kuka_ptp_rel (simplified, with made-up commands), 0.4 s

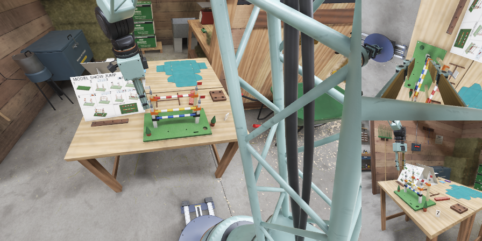R joints -39 26 107 -6 47 113, 590 414 296, 5 -6 -100, 94 35 3, 52. Torso joints 146. Base. Camera 58 213 754, 66 3 -75, 4 -100 0

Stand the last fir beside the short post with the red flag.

PTP_REL {A1 8.49, A2 -2.65, A3 -2.52, A4 2.59, A5 3.49, A6 -5.04}
GRIP(54.9)
